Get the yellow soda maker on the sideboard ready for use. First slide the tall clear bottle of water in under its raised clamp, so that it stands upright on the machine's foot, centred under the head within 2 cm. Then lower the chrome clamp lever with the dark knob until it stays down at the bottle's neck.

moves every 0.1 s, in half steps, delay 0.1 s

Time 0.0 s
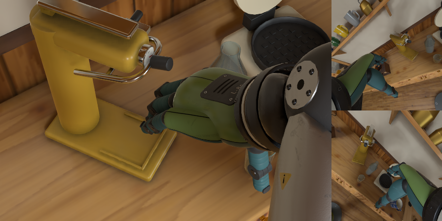C555 R581635384501600500430501572096t515488623i521606624m504606625r487607622l472604602e671624388 L511618321500600501570501429096t515512623i521394624m504394625r487393622l472396602e512610230

hold
L500506504501500498500
L500518512505502496500
L498538522511502490500
L496562536518504483500
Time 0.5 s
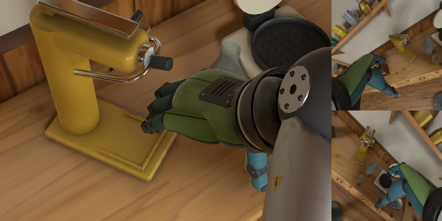C555 R581635384501600500430501572096t515488623i521606624m504606625r487607622l472604602e671624388 L512621323502600503569501428096t515512623i521394624m504394625r487393622l472396602e511612230

L495578544521504478500
L493586548524502477500
L495590549526500478500
L495592549526500478500
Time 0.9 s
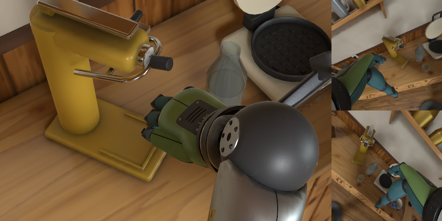C555 R581635384501600500430501572096t515488623i521606624m504606625r487607622l472604602e671624388 L511638334518597519568502427096t515512623i521394624m504394625r487393622l472396602e501625230

L495592549526498478500
L496592547526496478500
L497592548526496478500
L498590551525494480500
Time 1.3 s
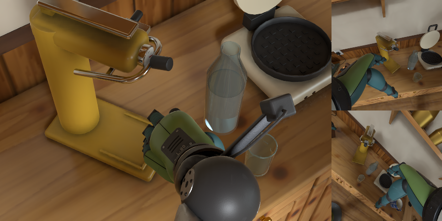C555 R581635384501600500430501572096t515488623i521606624m504606625r487607622l472604602e671624388 L510657345532587537570505428096t515512623i521394624m504394625r487393622l472396602e491647232

L500592552525492480500e484642532
L501590553525490483500e497632527
L502588556524488482500
L504586557524488482500
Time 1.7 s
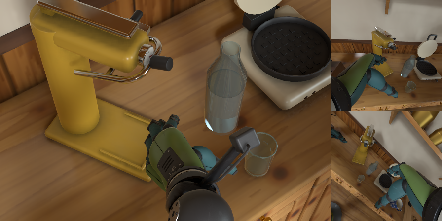C555 R581635384501600500430501572096t515488623i521606624m504606625r487607622l472604602e671624388 L511677358541573555575507434096t515512623i521394624m504394625r487393622l472396602e487677239

L506586561525486480500e524614530
L508582562524486482500e535630542
L512578567524484482500e549632550
L514578571524482482500e564632556
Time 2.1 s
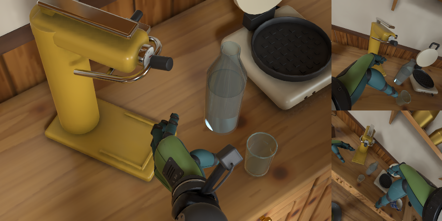C555 R581635384501600500430501572096t515488623i521606624m504606625r487607622l472604602e671624388 L513694372545555570581507442096t515512623i521394624m504394625r487393622l472396602e492701245

L515574574522482484500e580628561
L516572575521482482500
L521566575520482484500
L522558573517482485500
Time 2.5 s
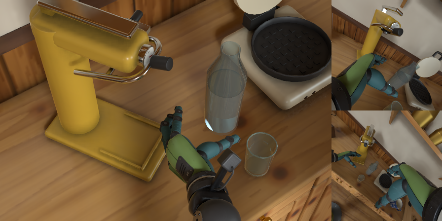C555 R581635384501600500430501572096t515488623i521606624m504606625r487607622l472604602e671624388 L516709388542536583589504454096t515512623i521394624m504394625r487393622l472396602e508728258

L517544559513484487500
L512530541510488492500
L505518522505494496500
L502506508
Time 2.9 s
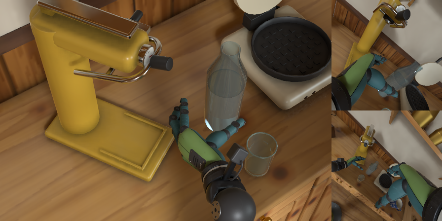C555 R581635384501600500430501572096t515488623i521606624m504606625r487607622l472604602e671624388 L519717399536525590593501463096t515512623i521394624m504394625r487393622l472396602e527742269

hold
hold
L499502502
L502504508
L509504520
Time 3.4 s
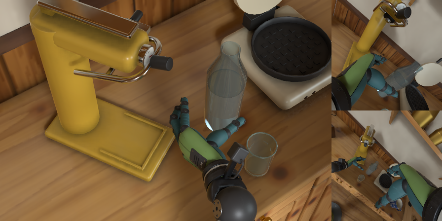C555 R581635384501600500430501572096t515488623i521606624m504606625r487607622l472604602e671624388 L520717400536525590593500463096t515512623i521394624m504394625r487393622l472396602e529743271

L516508539
L519512555
L524514566e524502558
L528514568502500501500
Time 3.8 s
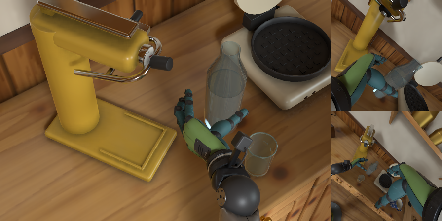C555 R581635384501600500430501572096t515488623i521606624m504606625r487607622l472604602e671624388 L522719408536525590593500463096t515512623i521394624m504394625r487393622l472396602e532744278

L525516564
L523514560
L519510545e513494539
L512506526e498492522
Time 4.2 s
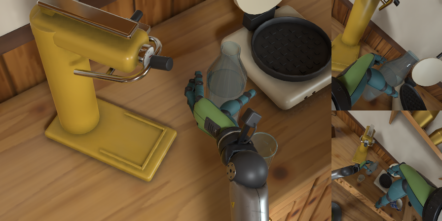C555 R581635384501600500430501572096t515488623i521606624m504606625r487607622l472604602e671624388 L528722423536524590593501463096t515512623i521394624m504394625r487393622l472396602e539744291

L504502512
hold
hold
hold
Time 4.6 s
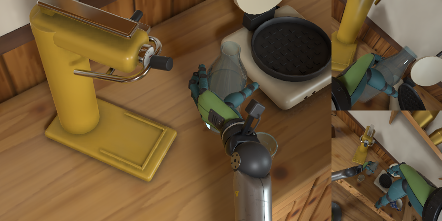C555 R581635384501600500430501572096t515488623i521606624m504606625r487607622l472604602e671624388 L530723426536524590593501463096t515512623i521394624m504394625r487393622l472396602e539743294

L499500502t500496501i500505501m500505500r500505500l500503502
hold
Li500505501m500505500r500505500l500503502
Lt500493500i500506500m500505500r500505500l500504502
Lm500505500r500505500
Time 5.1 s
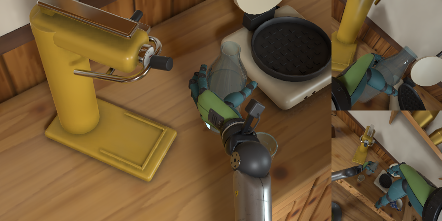C555 R581635384501600500430501572096t515488623i521606624m504606625r487607622l472604602e671624388 L530723427536524590593501463095t515508624i521399625m504399625r488398622l472399604e539743294

Lt500494500i500504500m500505500r500505500l500503501
Lt500494500i500505500m500505500r500505500
Lt500493500i500505500m500505500r500505500
Lt500498500i500505500m500505500r500505500l500504502
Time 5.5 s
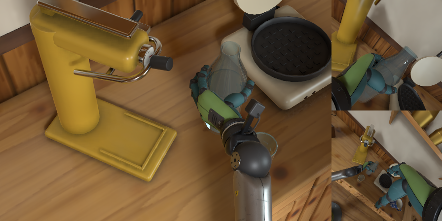C555 R581635384501600500430501572096t515488623i521606624m504606625r487607622l472604602e671624388 L530723427536524590593501463083t515502624i521405625m504404625r488404622l472403606e539743294

Li500499500m500505500r500505500l501509504
Lt500489501i500504500m500502500r500506500l501508503
Lt501470499i500513501m500505500r500503500
Lt502454493i499522499m500510499r500505500
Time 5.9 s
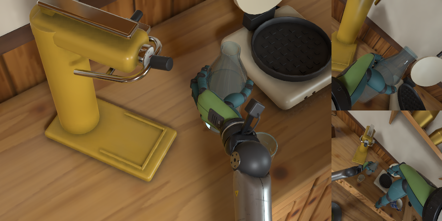C555 R581635384501600500430501572096t515488623i521606624m504606625r487607622l472604602e671624388 L529723427535524590593501463077t515500624i521408625m504408625r488409621l472409609e539743294

Lt503450491i499523499m500512499r500506500
hold
Lt502453491l500503501
L500492500i500524499
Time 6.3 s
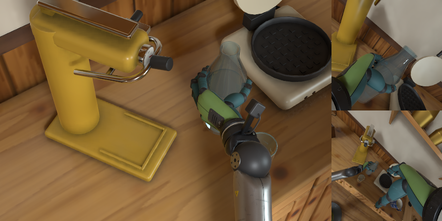C555 R581635384501600500430501572096t515488623i521606624m504606625r487607622l472604602e671624388 L530723427535524590593501463073t516497624i521410625m504409625r487409621l473409609e539743294

L500482500
L498464496501494498500
L493450488500488500500e496494509
L487464480500480500500e494498501
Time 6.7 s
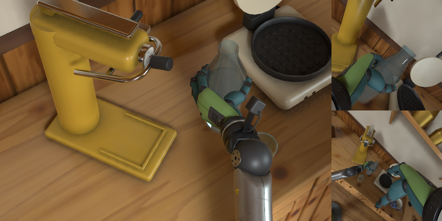C555 R581635384501600500430501572096t515488623i521606624m504606625r487607622l472604602e671624388 L529720426534524591594501465072t516496624i520410625m504408625r487409621l471410609e539743295

L478480472500474500500e506504494
L477492466500470500500e514510490
L476494463500468500500t500454491m501513499r501507500e509508489
L476498463500468500500e504504491
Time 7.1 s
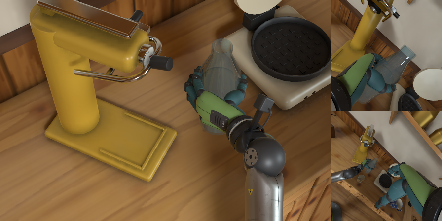C555 R581635384501600500430501572096t515488623i521606624m504606625r487607622l472604602e671624388 L525716422520524595598501479072t516496624i520410625m504408625r487409621l471410609e540744294

L476496463500470500500e498502492
L475496465500470500500e495500497
L473496468500468500500e492496502
L474498474499468502500e491494511
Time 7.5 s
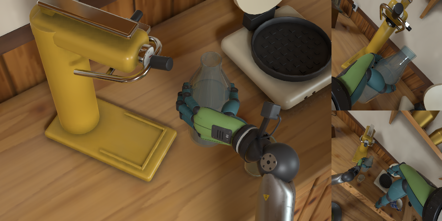C555 R581635384501600500430501572096t515488623i521606624m504606625r487607622l472604602e671624388 L518715413494524597600500506072t515496624i520410626m504408625r487409621l471409609e540744292

L474496481499470502500e501494517
L480498490500476500500e504494519
L487498494500482500500e499494516
L492496497500490500500e498494511
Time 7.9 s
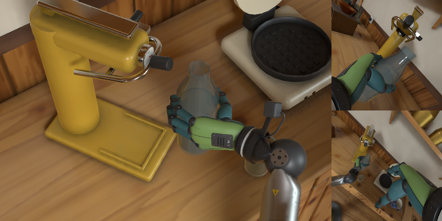C555 R581635384501600500430501572096t515488623i521606624m504606625r487607622l472604602e671624388 L512715408474524593596501527072t515496624i520410626m504408625r487409621l471409609e540743295

Le500498504
hold
hold
L493498500
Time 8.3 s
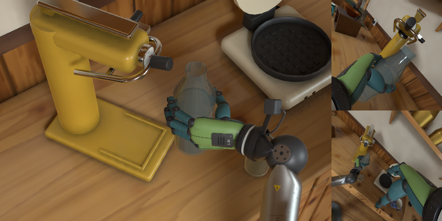C555 R581635384501600500430501572096t515488623i521606624m504606625r487607622l472604602e671624388 L511715408469524592595501531072t515496624i520410626m504408625r487409621l471409609e540743296

L483498501497500501500
L466498502l502503501
L450498504497500501500
L439500506e465486499
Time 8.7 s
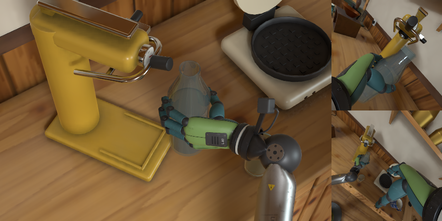C555 R581635384501600500430501572096t515488623i521606624m504606625r487607622l472604602e671624388 L507716409469525592595501531072t515496624i520410626m504408625r487409621l472409609e538742296

L433498504497500501500e462482497
L431498503e466484497
L434498503e471484498
L438498503e472484499
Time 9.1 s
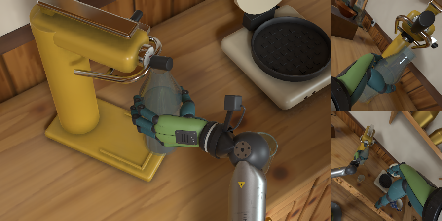C555 R581635384501600500430501572096t515488623i521606624m504606625r487607622l472604602e671624388 L493716410469526592595502531072t515496624i520410626m504408625r487408621l472409609e531739296

L440498502e475486498
L454500501e479488499
L467502500e485492497
L482508498e494498498
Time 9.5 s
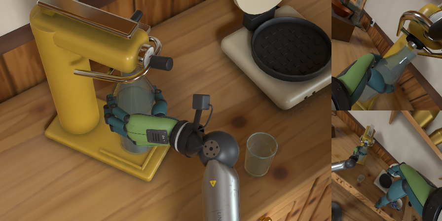C555 R581635384501600500430501572096t515488623i521606624m504606625r487607622l472604602e671624388 L480716411469526592595502531072t515496624i521410626m504408625r487408621l472409608e525736295

L492510497e499500497
Le501500498
hold
hold
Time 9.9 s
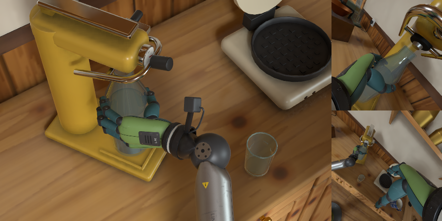C555 R581635384501600500430501572096t515488623i521606624m504606625r487607622l472604602e671624388 L477718410469526592595502531072t515496624i521410626m504408625r487408621l472409609e525736295

L501502503500500500500t500464495i500519499m500510499r501506500l501502501
Lt499488500i500506500m500503500r500502500l500501500
Lt500501500i500499500m500499500r500499500l500499500
Lt500501500m500499500r500498500
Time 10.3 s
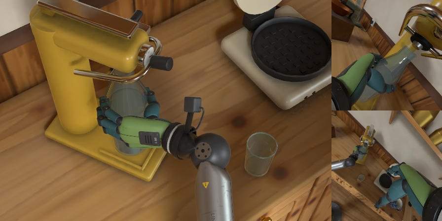C555 R581635384501600500430501572096t515488623i521606624m504606625r487607622l472604602e671624388 L477718411469525592595502531073t516497624i521409625m504408625r487408621l472409609e525736295

Lt500501500i500498500m500498500r500498500l500497499
Lt500501500i500498500m500498500r500497500l500497499
Lt500506500i500495500m500494500r500495500l500496498
L501500498t500511500i500492500m500490500r500490500l500491496
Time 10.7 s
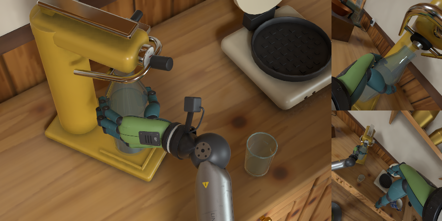C555 R581635384501600500430501572096t515488623i521606624m504606625r487607622l472604602e671624388 L478718411469526592595502531079t516499624i521406625m504406626r487406621l472407608e525736295

L504498486t500512499i500492500m500489500l500489495
L509494468i500494500r500493500
L518490443i500496499r500496500e494514451
L527486425498500503500e492514435
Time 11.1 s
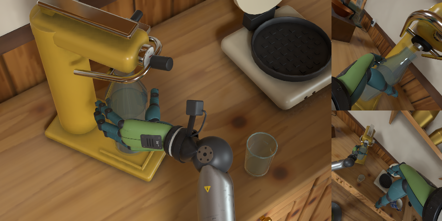C555 R581635384501600500430501572096t515488623i521606624m504606625r487607622l472604602e671624388 L479717407469526592595502531096t516512623i521396625m504394626r487396621l472397603e525737292

L533476426491498513500e490510441
L535466442486498522500e488502459
L535460453482498529500t499500500e485496471
L534458462479498529500e481492481
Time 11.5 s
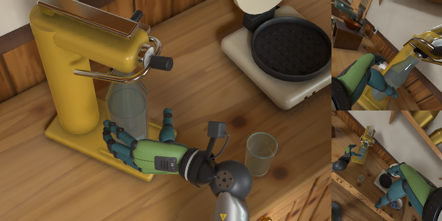C555 R581635384501600500430501572096t515488623i521606624m504606625r487607622l472604602e671624388 L485712393466528590594512532096t516513623i521394624m504393626r487393621l472395602e523739280

L535456468478500531500
L533454471478500531500
L531456475479500529500
L532456480479502529500
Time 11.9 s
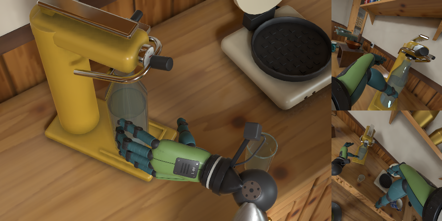C555 R581635384501600500430501572096t515488623i521606624m504606625r487607622l472604602e671624388 L492703385458534584588538528096t515513623i521394624m504393626r487393621l472395602e519736277

L530456486478502531500e473478502
L527458491477504528500e471476505
L524460496477504528500e475476510
L522462502475504527500e476476515
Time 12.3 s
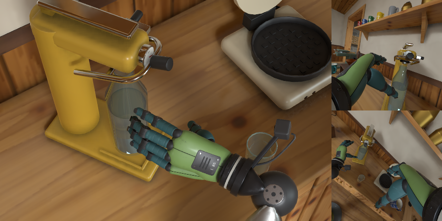C555 R581635384501600500430501572096t515488623i521606624m504606625r487607622l472604602e671624388 L499694381451537579577560519096t515513623i521394624m504393626r487393621l472395602e513732277

L519464512475506527500e475474520
L516468520475506527500e477474521
L514472526475506527500e479474525
L510476533475506524500e480472528
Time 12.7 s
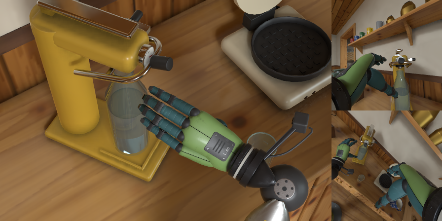C555 R581635384501600500430501572096t515488623i521606624m504606625r487607622l472604602e671624388 L503686383446541573563577504096t515513623i521394624m504393626r487393621l472395602e508727281

L505480541475508524500
L501484546475508524500
L500488545480506520500
L501494536484506514500
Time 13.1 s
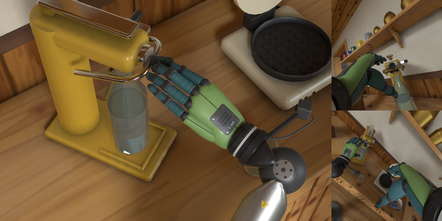C555 R581635384501600500430501572096t515488623i521606624m504606625r487607622l472604602e671624388 L504682391441544568547587485096t515513623i521394624m504393626r487393621l472395602e505721288

L499498521
hold
L500498500
hold
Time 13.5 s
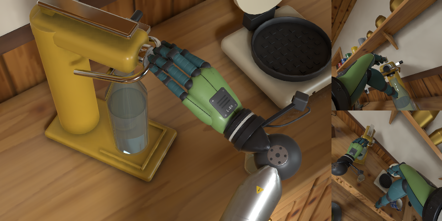C555 R581635384501600500430501572096t515488623i521606624m504606625r487607622l472604602e671624388 L504681396440545566542588478096t515513623i521394624m504393626r487393621l472395602e504719291

hold
L501508498
L501516498
L504528498499500502500
L507538497e503510485
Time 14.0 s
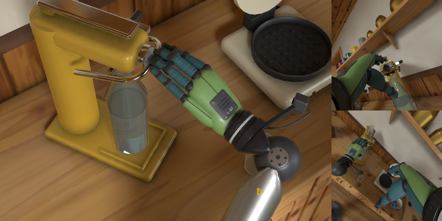C555 R581635384501600500430501572096t515488623i521606624m504606625r487607622l472604602e671624388 L504683396440545566542588478096t515513623i521394624m504393626r487393621l472395602e504719290

L509540497e505510484
L509538497e507512485
L507536497e508514488
L507534497m500501500e508512488
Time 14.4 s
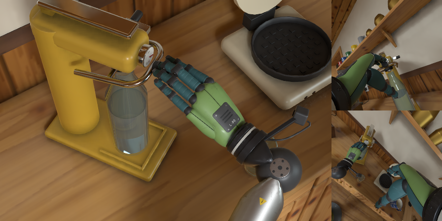C555 R581635384501600500430501572096t515488623i521606624m504606625r487607622l472604602e671624388 L506691395440545566541588478096t515513623i521394624m504393625r487393621l472395602e505722287

L506528499e505508492
L503518499
L501510498
hold
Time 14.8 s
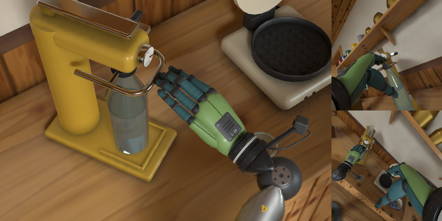C555 R581635384501600500430501572096t515488623i521606624m504606625r487607622l472604602e671624388 L507697395440545566541588478096t515512623i521394624m504394625r487393621l472395602e506724285

hold
hold
L504490498
L510480495
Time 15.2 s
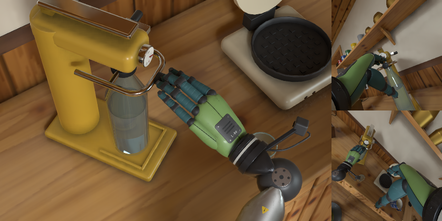C555 R581635384501600500430501572096t515488623i521606624m504606625r487607622l472604602e671624388 L507697394440545566541588477096t515512623i521394624m504394625r487393621l472395602e507724284

L530474486
L552474474
L570480464e521516516
L579490463e526520519
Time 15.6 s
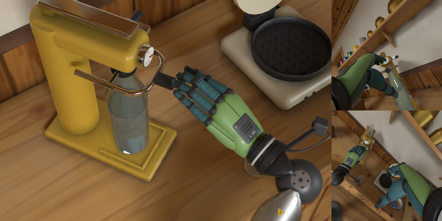C555 R581635384501600500430501572096t515488623i521606624m504606625r487607622l472604602e671624388 L513692391440545566541588477096t515512623i521394624m504394625r487393621l472395602e508725287

L579494463e532522521
L569494466
L550494475
L529496485
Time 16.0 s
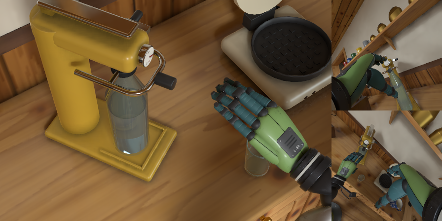C555 R581635384501600500430501572096t515488623i521606624m504606625r487607622l472604602e671624388 L531690382440545566541588478096t515512623i521394624m504394625r487393621l472395602e515730291

L513500494
hold
hold
hold
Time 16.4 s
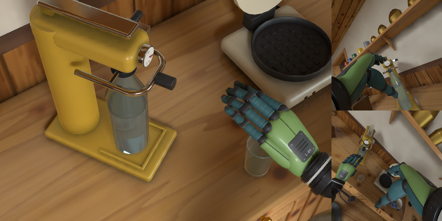C555 R581635384501600500430501572096t515488623i521606624m504606625r487607622l472604602e671624388 L534690381440545566541588477096t515512623i521394624m504394625r487393621l472395602e517731292

hold
hold
hold
hold
